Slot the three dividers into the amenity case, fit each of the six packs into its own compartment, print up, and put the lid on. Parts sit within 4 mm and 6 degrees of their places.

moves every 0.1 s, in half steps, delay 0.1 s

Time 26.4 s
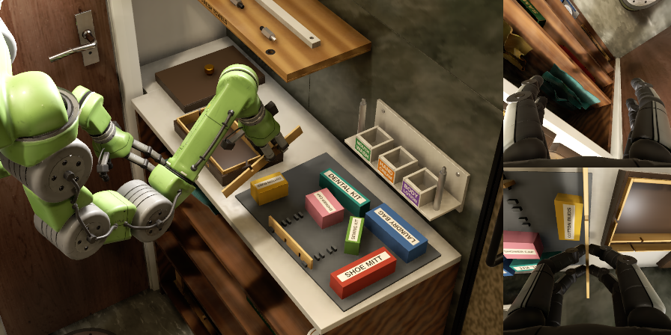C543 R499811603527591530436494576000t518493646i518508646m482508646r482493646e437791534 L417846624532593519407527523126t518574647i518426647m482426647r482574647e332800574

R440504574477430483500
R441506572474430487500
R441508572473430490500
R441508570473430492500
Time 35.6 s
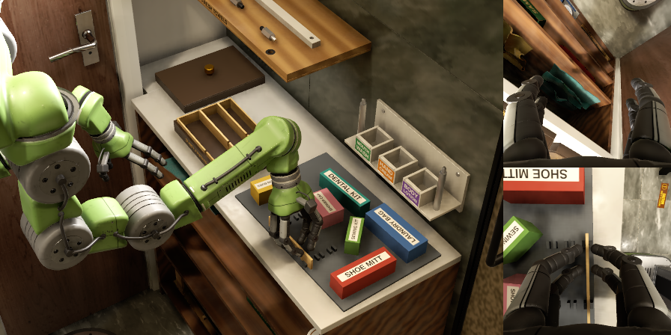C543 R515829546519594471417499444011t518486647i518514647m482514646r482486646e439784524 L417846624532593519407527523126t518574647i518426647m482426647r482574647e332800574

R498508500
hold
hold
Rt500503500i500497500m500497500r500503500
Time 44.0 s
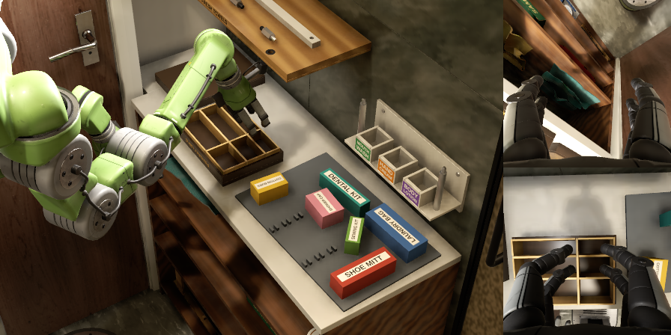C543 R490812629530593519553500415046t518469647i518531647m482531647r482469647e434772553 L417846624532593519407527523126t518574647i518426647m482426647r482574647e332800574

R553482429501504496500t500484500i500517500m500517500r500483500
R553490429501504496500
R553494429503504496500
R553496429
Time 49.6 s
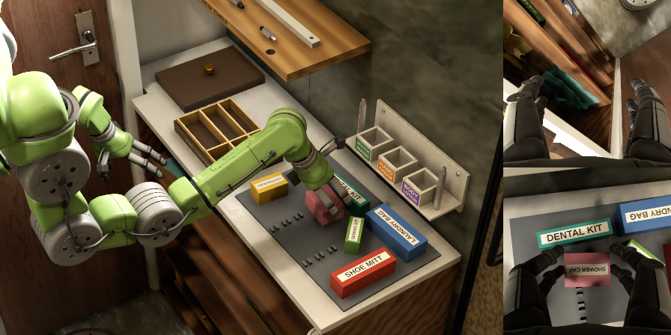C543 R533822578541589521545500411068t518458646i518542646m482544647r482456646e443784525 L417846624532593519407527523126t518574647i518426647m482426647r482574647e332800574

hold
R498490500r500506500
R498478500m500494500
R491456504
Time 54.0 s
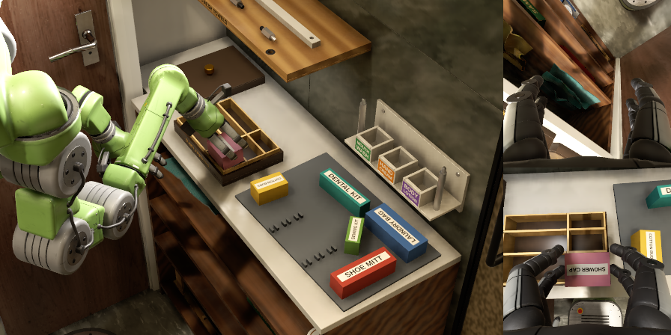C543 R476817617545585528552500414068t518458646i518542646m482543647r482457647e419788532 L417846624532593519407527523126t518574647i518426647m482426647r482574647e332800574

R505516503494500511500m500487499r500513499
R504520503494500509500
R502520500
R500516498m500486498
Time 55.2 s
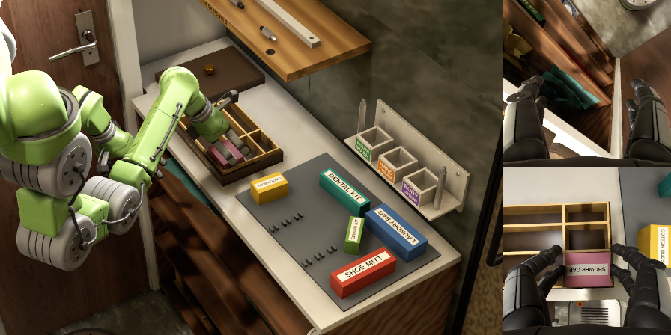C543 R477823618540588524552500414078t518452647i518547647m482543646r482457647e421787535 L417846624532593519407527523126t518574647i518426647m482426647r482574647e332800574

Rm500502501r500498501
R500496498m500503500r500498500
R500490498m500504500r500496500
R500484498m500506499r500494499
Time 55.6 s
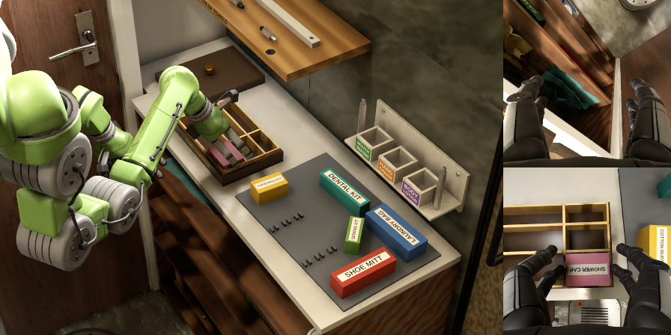C543 R477822618540588524552500414088t518448647i518552647m482546647r482454647e421787535 L417846624532593519407527523126t518574647i518426647m482426647r482574647e332800574

R500476498t500502500i500499500m500504500r500496500
R506460491500502500500
R516446483500506500500r500499500
R533452466500512502500i500499500
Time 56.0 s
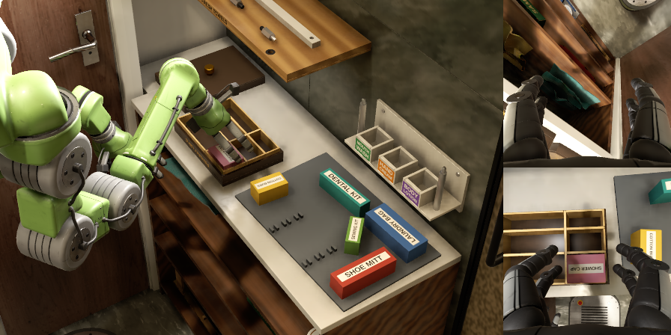C543 R478816617541588524551500414086t518449647i518551646m482551647r482450647e422785535 L417846624532593519407527523126t518574647i518426647m482426647r482574647e332800574

R553466452499518504500
R568480438497522504500
R575486432498524502500
R578488430500526502500
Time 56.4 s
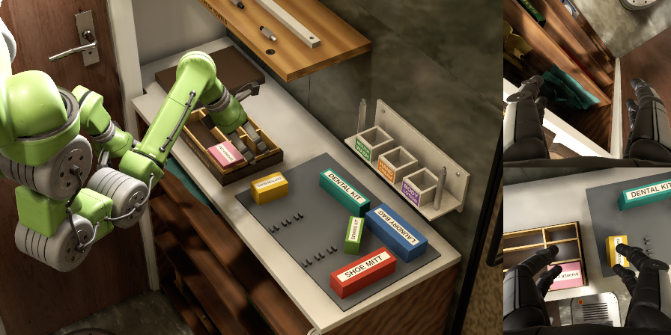C543 R490809606541589518539500408085t518450647i518551646m482551647r482450647e426782534 L417846624532593519407527523126t518574647i518426647m482426647r482574647e332800574

R578492430500526502500
R578494430498526502500
R578496430498526500500
R578496430498526500500
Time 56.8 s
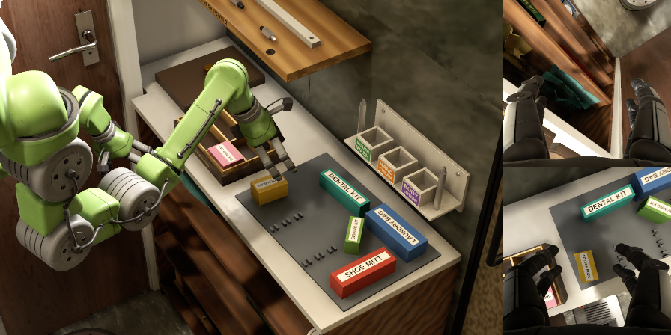C543 R507808591542590509521500402085t518450647i518551646m482551647r482450647e432780532 L417846624532593519407527523126t518574647i518426647m482426647r482574647e332800574

R578498428498526500500
R576500430500526498500
R576504430501526496500
R576508430499526496500
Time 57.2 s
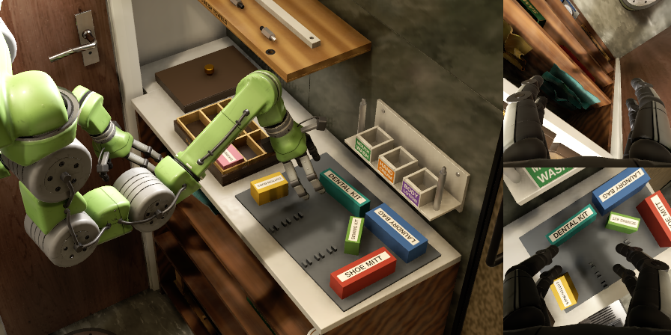C543 R525809574544590500500500400085t518450647i518551646m482551647r482450647e441779530 L417846624532593519407527523126t518574647i518426647m482426647r482574647e332800574

R575508432498526498500
R572508435499524496500
R565508440499522496500
R548510455499516496500
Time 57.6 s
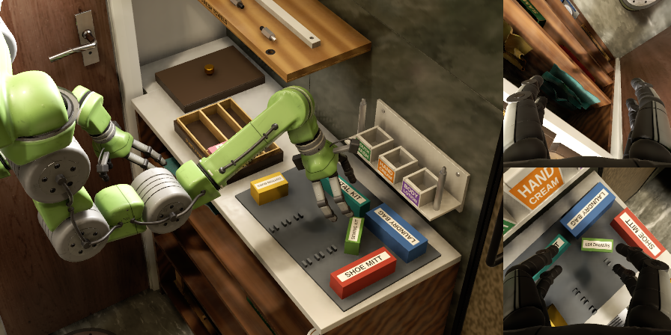C543 R539811561544589492484500401085t518450647i518551646m482551647r482450647e447778528 L417846624532593519407527523126t518574647i518426647m482426647r482574647e332800574

R533510470501510496500
R513510484
R503508495
hold
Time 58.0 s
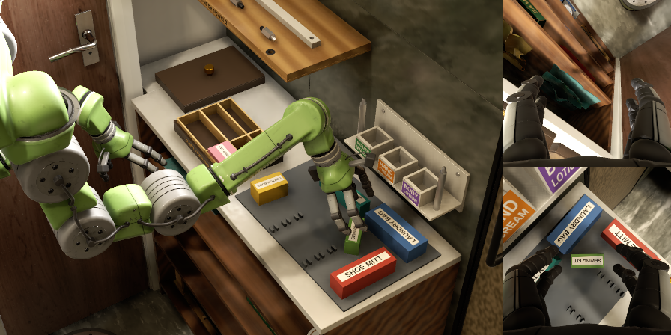C543 R545813555545589490478500403085t518450647i518551646m482551647r482450647e451778527 L417846624532593519407527523126t518574647i518426647m482426647r482574647e332800574

hold
hold
hold
hold
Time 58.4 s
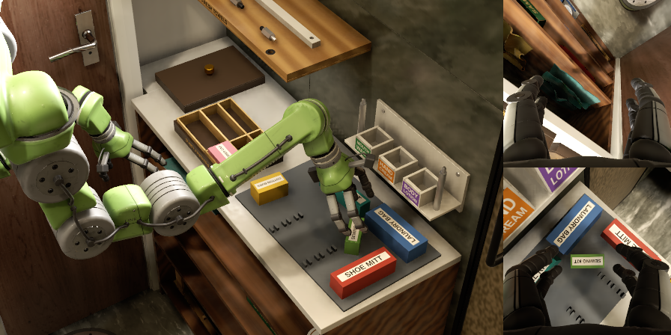C543 R545813555545589490478500403085t518450647i518551646m482551647r482450647e451778527 L417846624532593519407527523126t518574647i518426647m482426647r482574647e332800574

hold
hold
R496498501
hold
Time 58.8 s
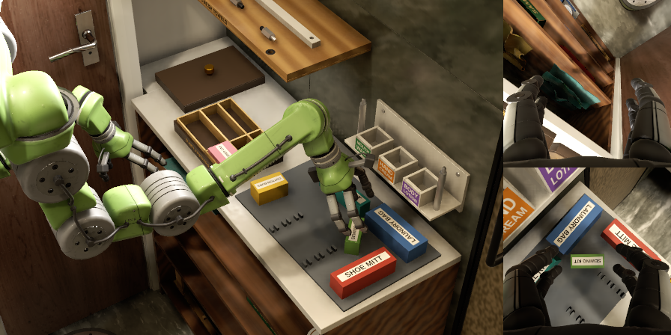C543 R545813555545589490478500403085t518450647i518551646m482551647r482450647e451778527 L417846624532593519407527523126t518574647i518426647m482426647r482574647e332800574

R498498500
hold
R500502498
R505510497500502500500
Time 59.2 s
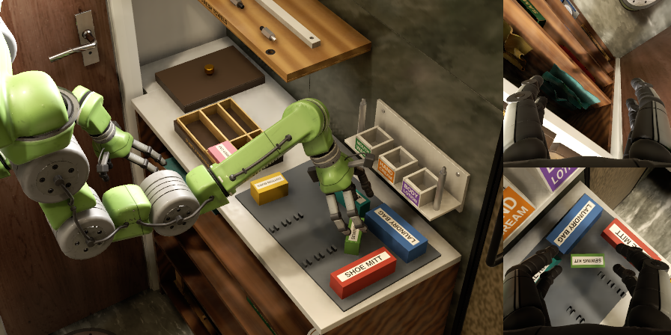C543 R545813556545589490478500403085t518450647i518551646m482551647r482450647e451778527 L417846624532593519407527523126t518574647i518426647m482426647r482574647e332800574

R509520496
R511530496
R509534498
R505536497
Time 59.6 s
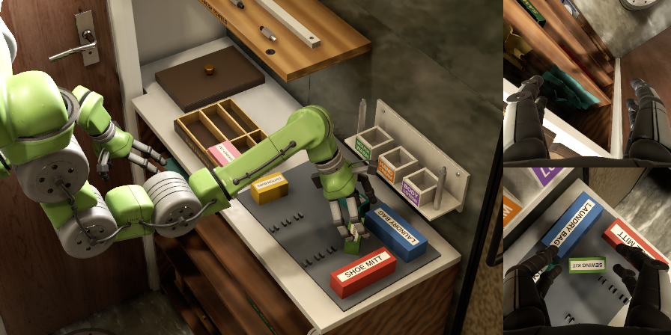C543 R547819555545589489477500403085t518450647i518551646m482551647r482450647e452779527 L417846624532593519407527523126t518574647i518426647m482426647r482574647e332800574

R500532498
R500524500
R498516500
hold
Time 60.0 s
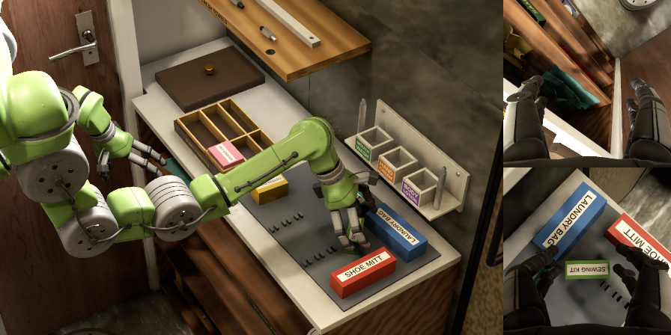C543 R548825555545589489477500403085t518450647i518551646m482551647r482450647e452781527 L417846624532593519407527523126t518574647i518426647m482426647r482574647e332800574

hold
hold
Rt500505500i500495500m500496500r500504500
hold
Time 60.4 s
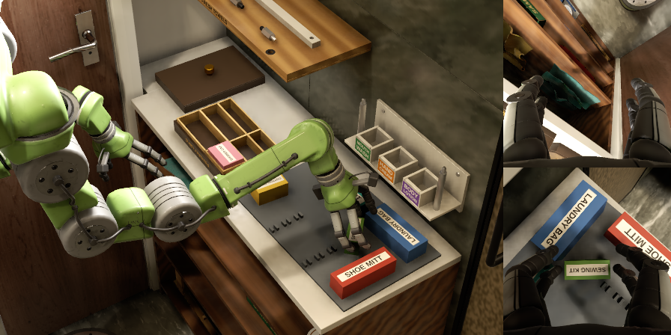C543 R548825555545589489477500403083t518451647i518550646m482550647r482450647e452782527 L417846624532593519407527523126t518574647i518426647m482426647r482574647e332800574

Ri500495500m500496500r500504500
Ri500495500m500496500r500505500
Rt500501500i500495500m500496500
Rt500501500m500496500r500504500
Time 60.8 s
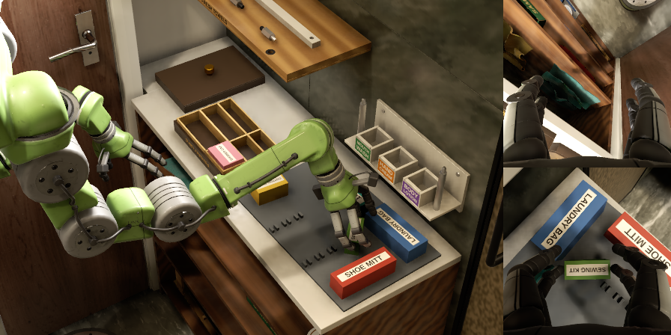C543 R548825555545589489477500403074t518455647i518544646m482546647r482455647e452782527 L417846624532593519407527523126t518574647i518426647m482426647r482574647e332800574

Rt500503500i500498500
Rt500502500i500496500m500496500r500505500
Rt500505500i500490499m500490499r500510499
Rt500507499i500486498m500485498r500515498
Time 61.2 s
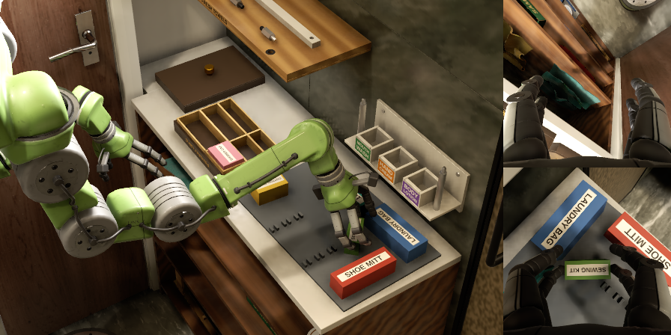C543 R548825555545589489477500403068t518457647i518540646m482544647r482456647e452782527 L417846624532593519407527523126t518574647i518426647m482426647r482574647e332800574

R498494500t500501500i500503500m500498500r500501500
R498490500t500498500i500508501m500498500r500501500
R498486500
R498484500m500497500
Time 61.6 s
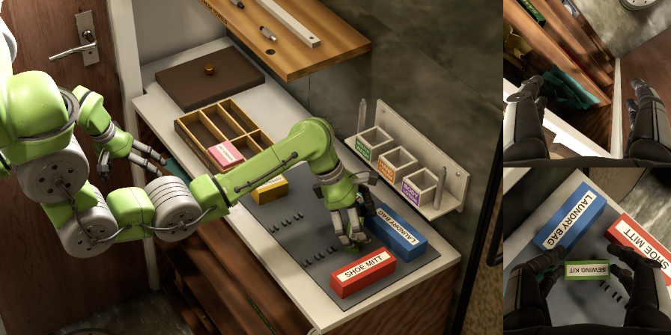C543 R548824555545589489477500403064t518459646i518539646m482544647r482456647e452782527 L417846624532593519407527523126t518574647i518426647m482426647r482574647e332800574

R500486500r500503500
Rm500496500
R498498498r500504500
Rm500495500
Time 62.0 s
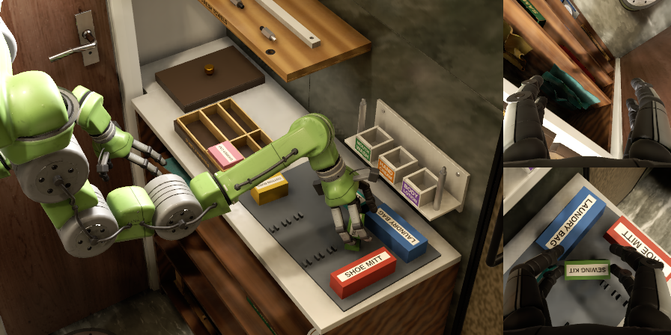C543 R548822555545589489477500403067t518458646i518541647m482544647r482456647e452781527 L417846624532593519407527523126t518574647i518426647m482426647r482574647e332800574

Rr500505500
R498498500
R498492500m500495499
R498482500r500506500
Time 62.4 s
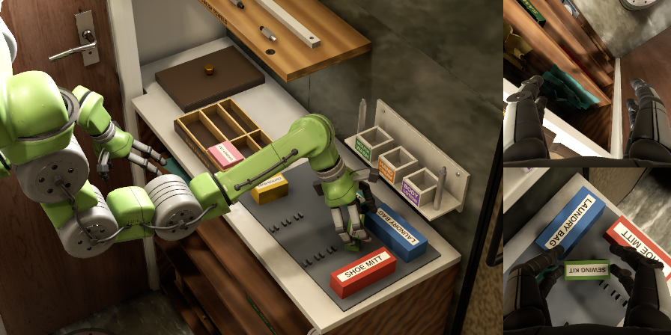C543 R548822555545589489477500403067t518458646i518541647m482544647r482456647e452781527 L417846624532593519407527523126t518574647i518426647m482426647r482574647e332800574

R495462505500498500500m500494499
R489442512500496500500
R478440530500492498500m500494500r500507499
R463452550501486496500
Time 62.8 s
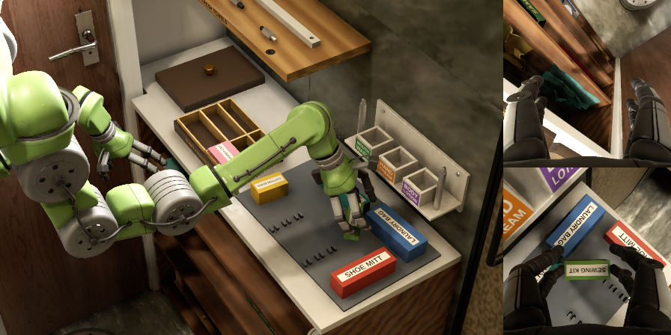C543 R546812558546588491480500402067t518458646i518542647m482543646r482456647e452778528 L417846624532593519407527523126t518574647i518426647m482426647r482574647e332800574

R452468568501480496500m500493500
R443478578503476496500r500507500
R440488584503474496500
R440492584503472495500m500492500r500508500e464502515 Le502502500
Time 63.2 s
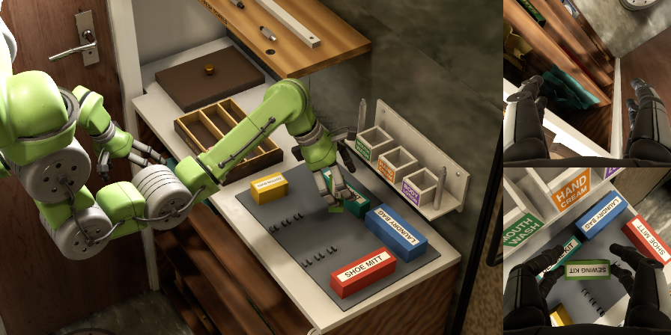C543 R535807574549587500496502400067t518458646i518542647m482543646r482457646e445778532 L417846624532593519407527523126t518574647i518426647m482426647r482574647e332800574

R440492584501474494500
R438494585501474494500m500492500
R438496585503474495500
R438500583503474495500m500491500
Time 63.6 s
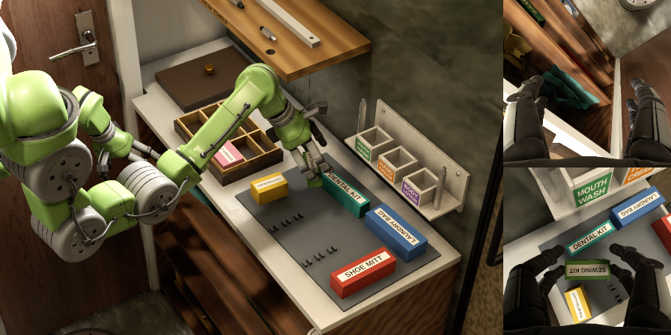C543 R524806591552585509513502401067t518458646i518542647m482543647r482457647e440779534 L417846624532593519407527523126t518574647i518426647m482426647r482574647e332800574

R440502584501474494500r500509500
R440504584501472494500
R438506583501472494500
R438508583501474494500m500490499
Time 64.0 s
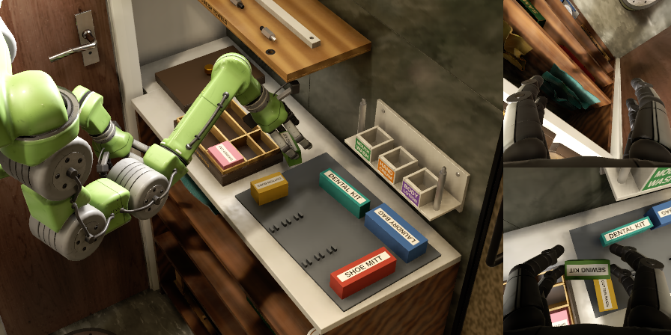C543 R512807609553582520532502405067t518458646i518542647m482543647r482457647e435780539 L417846624532593519407527523126t518574647i518426647m482426647r482574647e332801574

R441508580501476494500
R446508573501476494500r500510499
R458510557501480496500
R470510539500486498500
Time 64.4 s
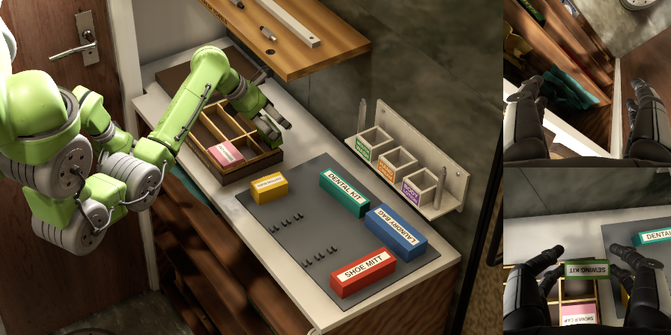C543 R501809626552580529548500412067t518458646i518542647m482543647r482457647e431781544 L417846624532593519407527523126t518574647i518426647m482426647r482574647e332801574

R484510519m500490499
R493508507
R498506500r500511499
Rm500489499
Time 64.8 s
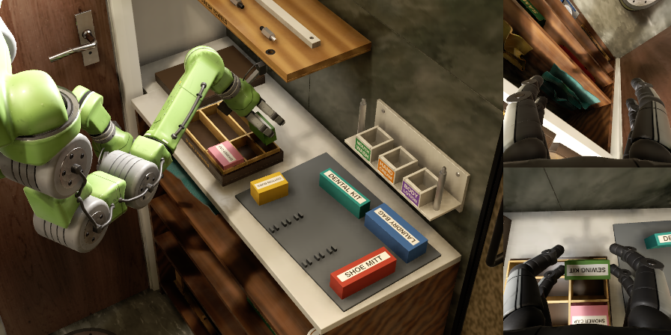C543 R498811631552580531552499415067t518458646i518542647m482543647r482457647e430781546 L417846624532593519407527523126t518574647i518426647m482426647r482574647e332801574

hold
R498500498
hold
hold
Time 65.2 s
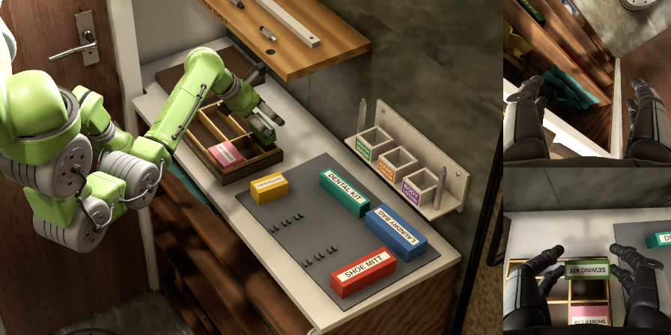C543 R498812631551580531552499415067t518458646i518542647m482543647r482457647e430781546 L417846624532593519407527523126t518574647i518426647m482426647r482574647e332801574

R501502496500498498500
R501506496502498498500r500512498
R501510496m500488499
R501510496
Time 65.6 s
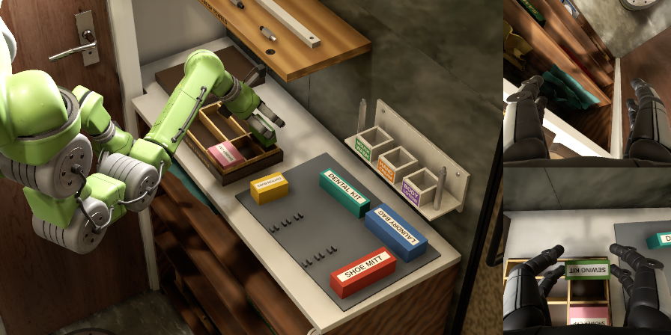C543 R498813630552579532553500415067t518458646i518542647m482543647r482457646e429782545 L417846624532593519407527523126t518574647i518426647m482426647r482574647e332801574

R499512496r500512499
R498512498
R496510497
R496510497498500502500
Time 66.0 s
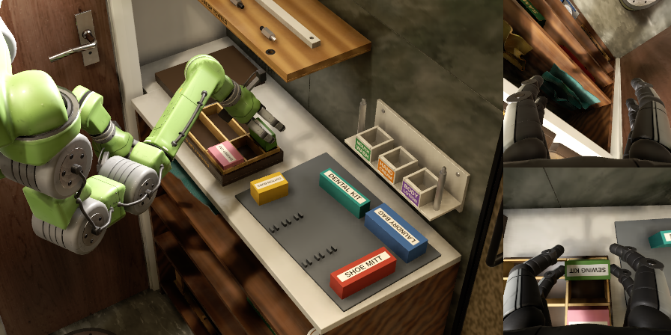C543 R498816630552579532553500415067t518458646i518542647m482543647r482457646e429783544 L417846624532593519407527523126t518574647i518426647m482426647r482574647e332801574

R502512500494500511500m500487499
R509514504490500518500
R511516506488500518500
R507518504491500514500
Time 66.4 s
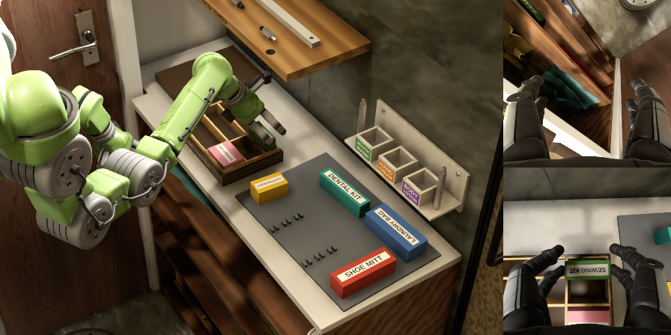C543 R499820631543586527553500415067t518458646i518542647m482543647r482457646e433779549 L417846624532593519407527523126t518574647i518426647m482426647r482574647e332801574

R502518500r500513499
R498512498r500513500
R497508495500500500500m500486499
hold
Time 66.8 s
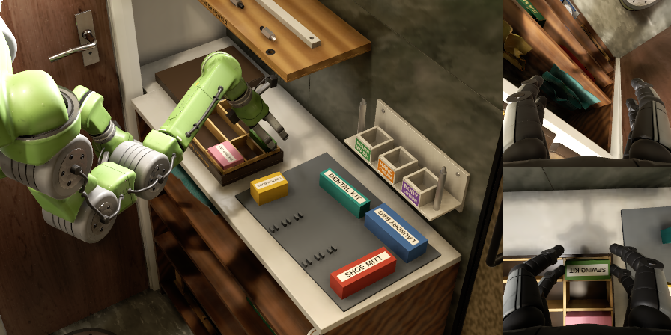C543 R499823631540588525553500415067t518458646i518542647m482543647r482457647e435778550 L417846624532593519407527523126t518574647i518426647m482426647r482574647e332800574

hold
Rr500514499
Rm500486498
hold
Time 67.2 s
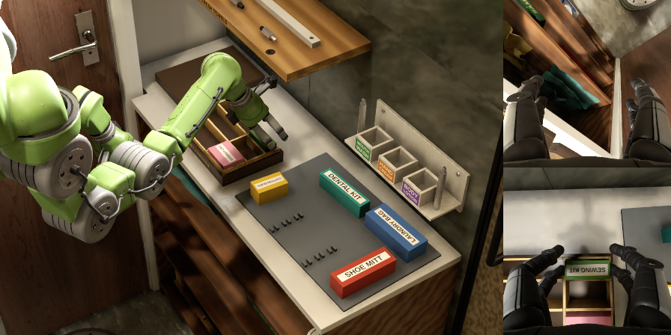C543 R499823631540588525553500415067t518458646i518542647m482542647r482457647e435779550 L417846624532593519407527523126t518574647i518426647m482426647r482574647e332801574

Rt500494500i500506500m500492499r500508499
R500496498t500490500i500510500m500498500r500502500
Rt500491500m500500501r500501500
Ri500506500m500502500r500499500
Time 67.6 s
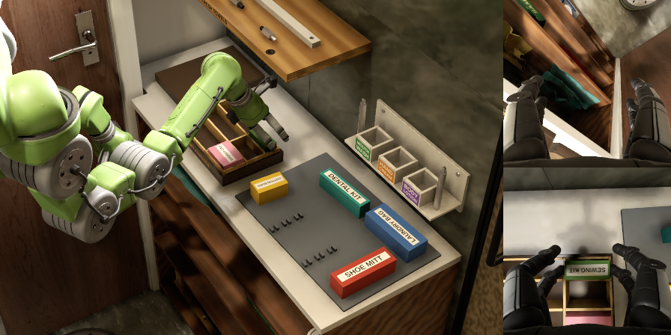C543 R499823631540588525553500415081t518451646i518548647m482543647r482456647e435779550 L417846624532593519407527523126t518574647i518426647m482426647r482574647e332801574

R498496498m500502500r500498500
R498492498m500503500r500497500
R498486498m500505500r500495500
R498482498m500506500r500494500
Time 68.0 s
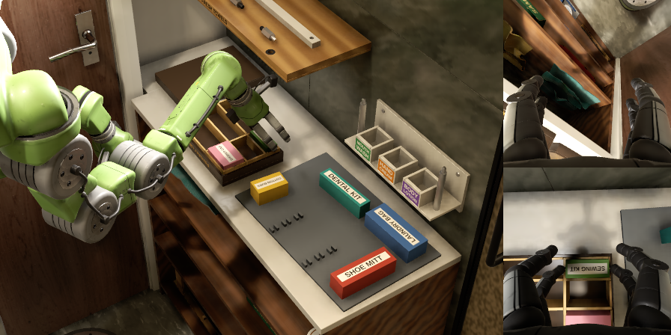C543 R499822631540588525553500415087t518448646i518552647m482546647r482454647e435778550 L417846624532593519407527523126t518574647i518426647m482426647r482574647e332801574

R499468494t500498500i500502500m500507500r500493500
R501450486t500492500i500508500m500510500r500489500
R504446468500498498500t500486501i500513500m500514500r500486500
R509458447503496496500t500483500i500517499m500517499r500483499
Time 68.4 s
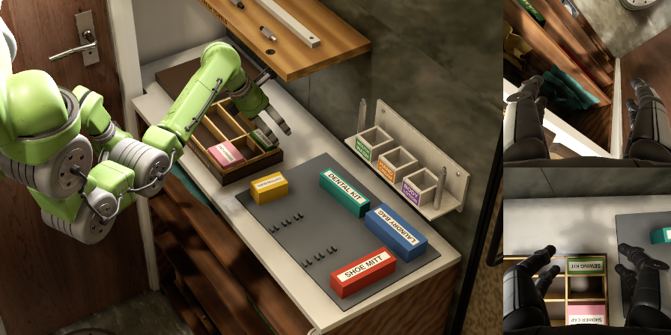C543 R499814629540588525553500415097t518443647i518556647m482556647r482444647e435776550 L417846624532593519407527523126t518574647i518426647m482426647r482574647e332800574

R514474429503496496500t500488500i500515499m500516499r500485499
R522484421503496495500t500493500
R531492419503496495500t500495500
R541496421503496495500t500498500
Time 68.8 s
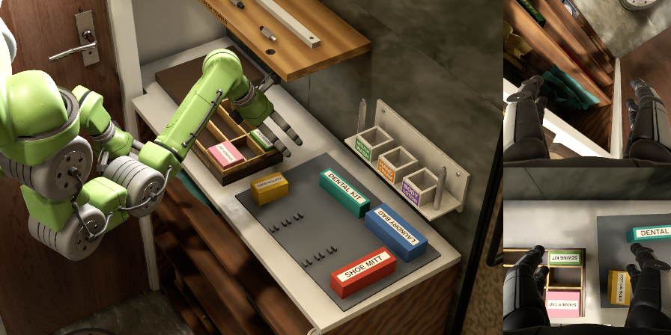C543 R504809613543585529556500417126t518427647i518574646m482574646r482426646e433781537 L417846624532593519407527523126t518574647i518426647m482426647r482574647e332801574

R552498427503498495500t500499500i500500501
R563498433503498495500
R574502439503496495500
R583506443503496495500
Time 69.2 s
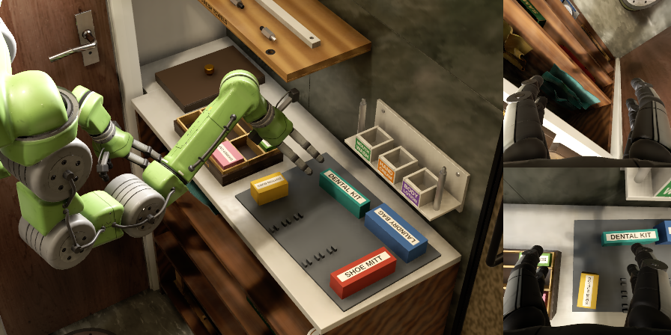C543 R515809600545583532558500418126t518426647i518574647m482574646r482426646e434783531 L417846624532593519407527523126t518574647i518426647m482426647r482574647e332801574

R588506449503496495500
R591508453503496495500
R579508465503498495500
R554510476
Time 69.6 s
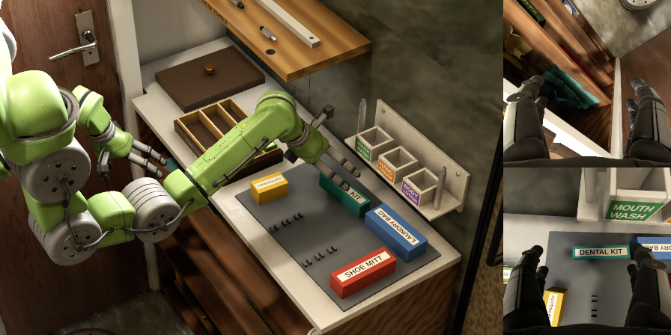C543 R533811590547581535560500420126t518426647i518574647m482574646r482426646e442783527 L417846624532593519407527523126t518574647i518426647m482426647r482574647e332801574

R529510486501500496500
R512508492
R500504498
R498502500
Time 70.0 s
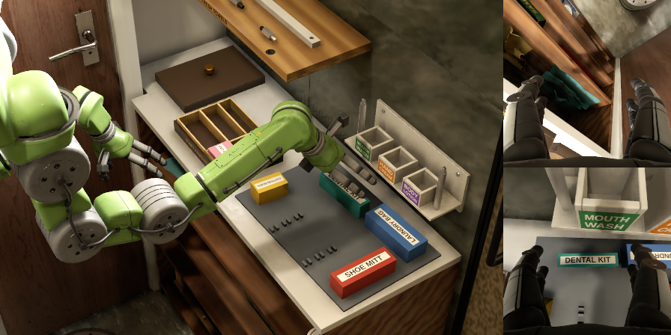C543 R540813587548580536561499420126t518426647i518574647m482574646r482426646e445783526 L417846624532593519407527523126t518574647i518426647m482426647r482574647e332800574

hold
hold
hold
R498498500t500498499i500502499m500501500r500498500
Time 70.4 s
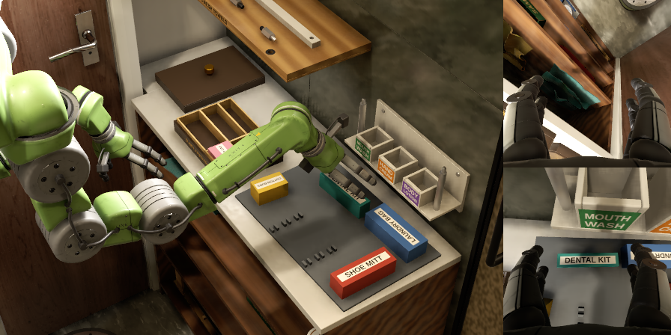C543 R540813587548580536560499420126t518426647i518574647m482574646r482426646e445783526 L417846624532593519407527523126t518574647i518426647m482426647r482574647e332801574

Rt500491495i500509495m500509496r500491496
Rt500482488i500519489m500519490r500481490
Rt500477483i500524485m500524485r500476485
Rt500481485i500521486m500520486r500480486
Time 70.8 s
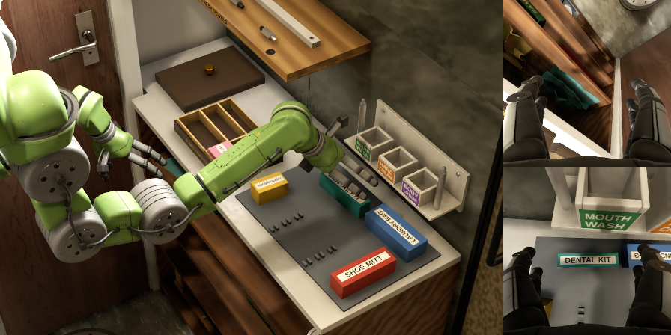C543 R540813587548580536560499420126t518409636i518590638m482591638r482410638e445783526 L417846624532593519407527523126t518574647i518426647m482426647r482574647e332801574

Rt500490491
hold
Rr500498498
hold
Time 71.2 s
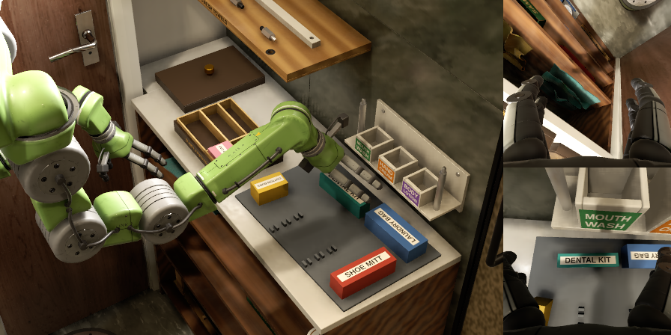C543 R540813587548580536560499420126t518399627i518602629m482602629r482398629e445783526 L417846624532593519407527523126t518574647i518426647m482426647r482574647e332801574

R498500500t500506505i500494504m500494504r500506504
R500502500t500511509i500487507m500488507r500512507
R502506502t500511509i500488507m500488507r500513508
R505510503502500500500t500512509i500490506m500490506r500512507
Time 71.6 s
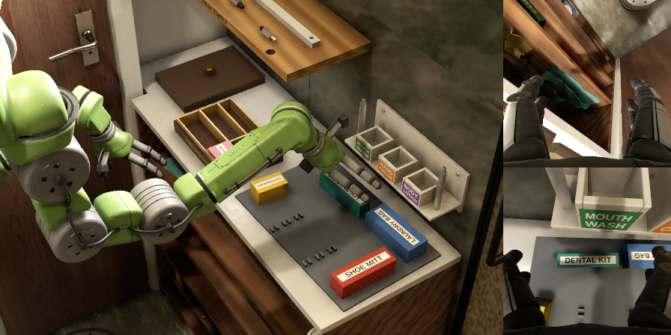C543 R540814587548580536560499420126t518408635i518591636m482592635r482408635e446783527 L417846624532593519407527523126t518574647i518426647m482426647r482574647e332801574

R505516505t500512508i500494504m500490506r500511507
R507518506t500504503i500495504m500494504r500505503
R505520505t500503503i500495504m500495504r500503503
R505520505t500502501i500495503m500496503r500503502
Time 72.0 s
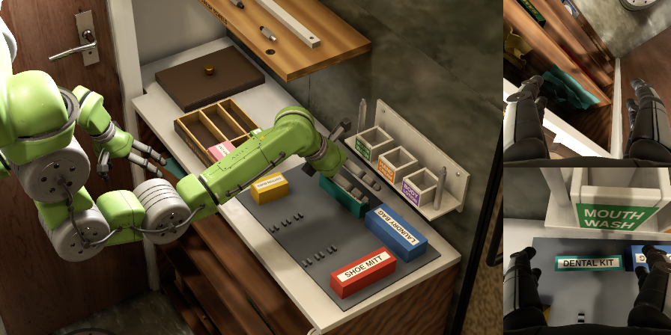C543 R541817589548580537560500420126t518417641i518586640m482584640r482417640e446784527 L417846624532593519407527523126t518574647i518426647m482426647r482574647e332801574

R502524502t500503502i500495503m500496503r500503503
R502520502t500503501i500494503m500495502r500504502
R500518500t500505502i500489505m500490504r500509504
R498516500t500499499i500499500m500498501r500503501
